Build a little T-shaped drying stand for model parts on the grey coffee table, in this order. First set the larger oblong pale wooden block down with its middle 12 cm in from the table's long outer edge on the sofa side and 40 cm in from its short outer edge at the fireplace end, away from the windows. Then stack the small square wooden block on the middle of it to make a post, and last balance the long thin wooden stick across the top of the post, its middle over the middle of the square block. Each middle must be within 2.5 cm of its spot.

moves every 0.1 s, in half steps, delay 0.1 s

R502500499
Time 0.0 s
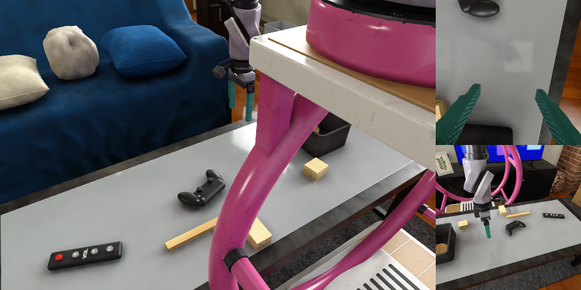C538 R513618445500600500448500585080e519462419

R502504480500510500500
R504510452500524500500
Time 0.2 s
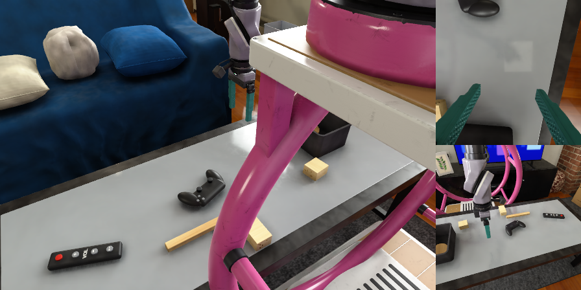C538 R513618445500600500448500586080e519462419

R506514432500534500500
R508514425500538500500
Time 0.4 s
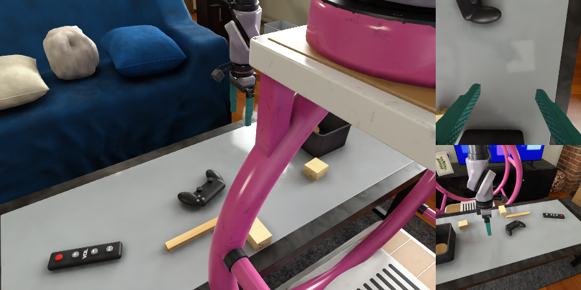C538 R513620437500600500461500592080e517462419

R507514423500538500500
R507514423500538500500
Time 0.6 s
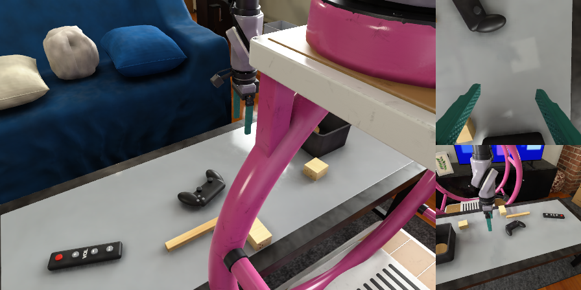C538 R514621428500600500475500597080e517462419

R507516423500538500500
R506516426500538500500
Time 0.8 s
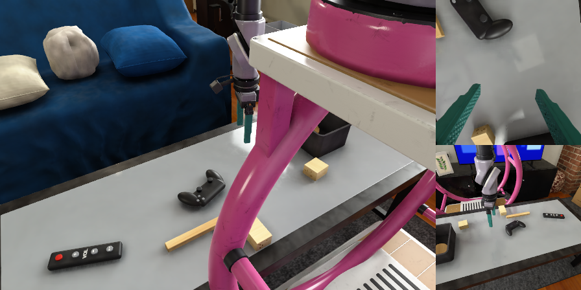C538 R515622422500600500485500599080e516463419

R506518426500538500500
R508518425500538500500
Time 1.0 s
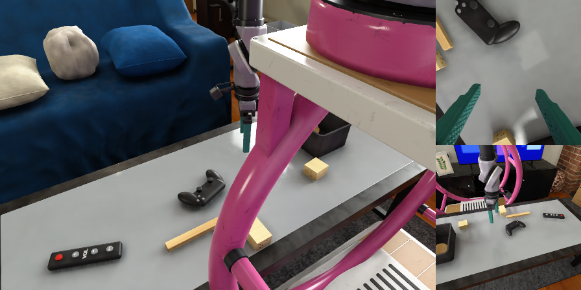C538 R515624414500600500500500600080e517464419

R507518423501540502500e537520508
R508518425501538502500e546526509
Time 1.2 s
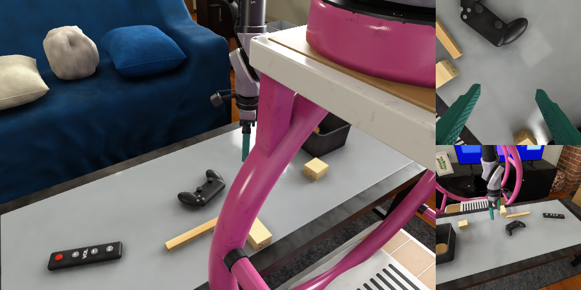C538 R516626406500600500514500599080e519467420

R507518428500538500500e543530508
R506522426500538500500
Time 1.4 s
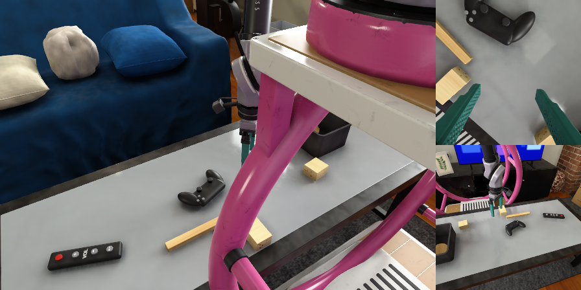C538 R517628398500600500528500596080e524470421

R506522426500538500500
R506524426500538500500
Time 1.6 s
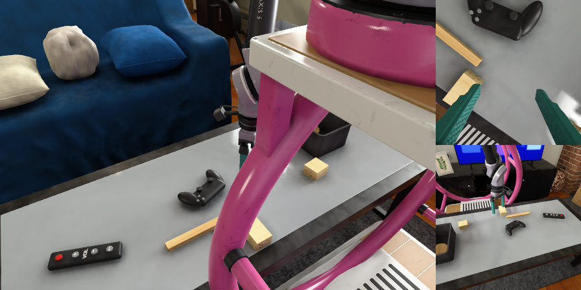C538 R517630390500600500542500591080e528475421

R507526428500538500500e557554499
R507528428501538502500e564562495
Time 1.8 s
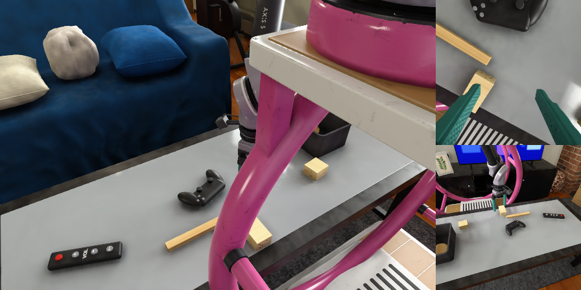C538 R518633380501600500558499582080e536485421

R507530430501538502500e562566489
R505536430500538500500e558572484
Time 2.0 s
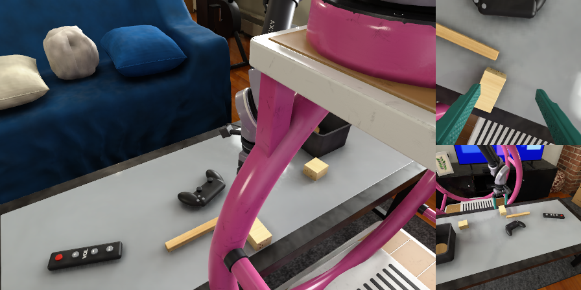C538 R518635375500600500566500575080e540489421

R505544441500538500500
R503550454501536502500
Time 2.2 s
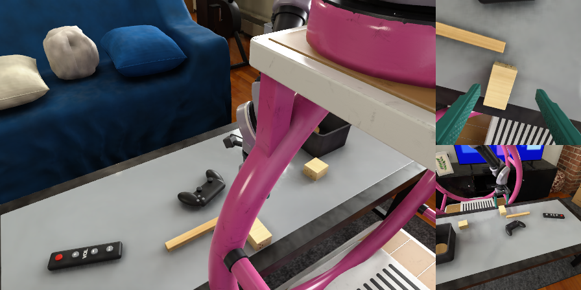C538 R519641366501600500579499562080e548502417

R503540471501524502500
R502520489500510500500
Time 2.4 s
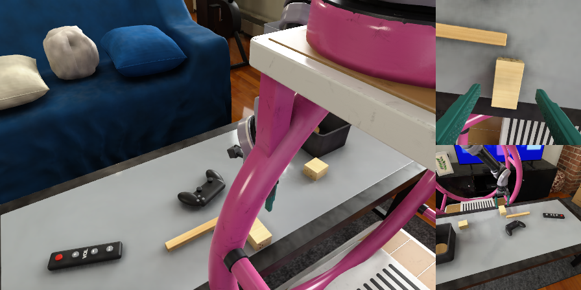C538 R519645363500600500584500555080e551506416

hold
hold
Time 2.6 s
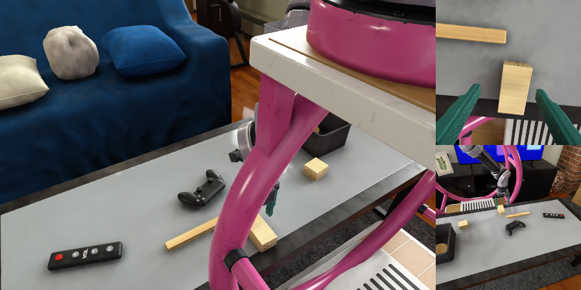C538 R519646363500600500585500553080e552509415

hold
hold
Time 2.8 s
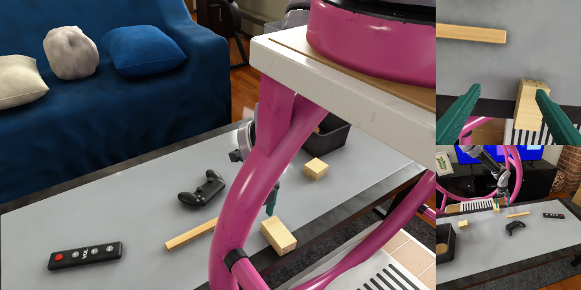C538 R519646363500600500585500553080e552509415

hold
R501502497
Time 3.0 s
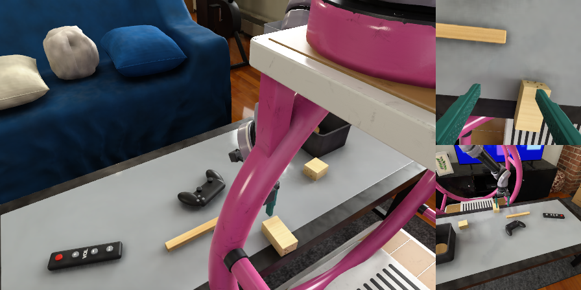C538 R519646363500600500585500553080e552509415

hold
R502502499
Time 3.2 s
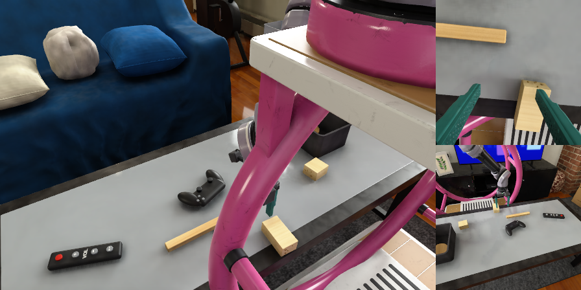C538 R519646362500600500585500553080e552509415

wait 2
R530502494500504500500e537496498
R557504487500506500500e567500491
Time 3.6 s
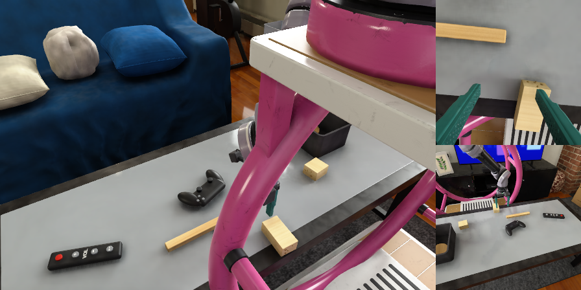C538 R519646363500600500585500553080e552509415

R572512483501508502500
R571524484501508502500
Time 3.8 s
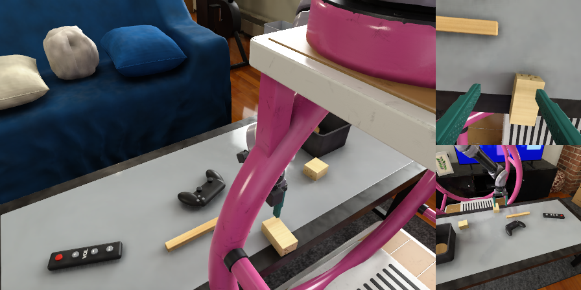C538 R525646361500600500586500551080e559510414

R547540490e542520481
R518550498500502500500e512528485
